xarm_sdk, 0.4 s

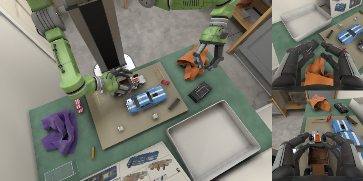R 450 30 75, 0 84 -54, 100 -1 0, 43, tips 18 -29 146, 18 29 147, -18 30 147, -18 -30 147. L 555 331 150, 61 -43 -67, -57 -82 0, 16, tips 18 16 147, 18 -16 146, -18 -16 146, -18 16 146. Base. Camera 709 -37 643, -33 11 -94, 40 91 -3
right.set_servo_cartesian([449.7, 30.0, 75.0, -179.6, -57.1, 89.2])
right.set_gripper_position(287)
right.move_thumb(18.4, -29.2, 146.3)
right.move_index(18.4, 29.3, 146.7)
right.move_middle(-18.4, 29.9, 146.8)
right.move_ring(-18.4, -30.0, 147.2)
left.set_servo_cartesian([554.8, 330.9, 150.0, -179.9, -48.0, -35.1])
left.set_gripper_position(108)
left.move_thumb(18.4, 15.8, 146.6)
left.move_index(18.4, -16.2, 146.4)
left.move_middle(-18.4, -16.2, 146.5)
left.move_ring(-18.4, 16.4, 146.4)
base.move(0.0, 0.0, 0.0)

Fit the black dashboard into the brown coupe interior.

right.set_servo_cartesian([449.7, 30.0, 74.8, -179.5, -57.1, 89.2])
right.set_gripper_position(354)
right.move_thumb(18.4, -34.2, 146.3)
right.move_index(18.4, 34.3, 146.7)
right.move_middle(-18.4, 28.4, 145.8)
right.move_ring(-18.4, -28.7, 145.3)
left.set_servo_cartesian([554.8, 331.0, 150.1, -179.9, -48.0, -35.1])
left.set_gripper_position(106)
left.move_index(18.4, -16.3, 146.4)
left.move_middle(-18.4, -16.3, 146.8)
left.move_ring(-18.4, 16.8, 146.8)
base.move(0.0, -0.1, 0.0)
